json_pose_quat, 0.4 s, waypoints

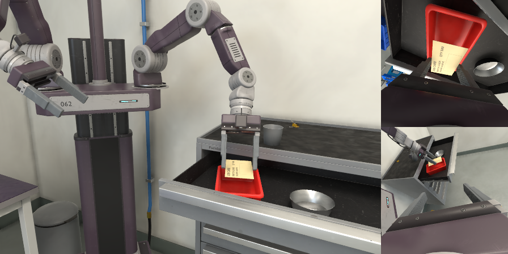R 372 -80 274, 29 74 -61, 88 -46 -13, 110. L 504 358 99, 44 -22 -87, 44 90 0, 76. Camera 1178 -6 403, -92 30 -25, 31 95 0
{"right": {"position": [0.372, -0.080, 0.274], "rotation": [0.275, -0.781, -0.443, -0.345], "gripper": 0.110}, "left": {"position": [0.504, 0.358, 0.099], "rotation": [0.250, 0.220, 0.941, -0.060], "gripper": 0.076}}

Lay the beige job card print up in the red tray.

{"right": {"rotation": [0.275, -0.780, -0.443, -0.345]}, "left": {"position": [0.504, 0.358, 0.069], "rotation": [0.254, 0.216, 0.941, -0.060], "gripper": 0.074}}
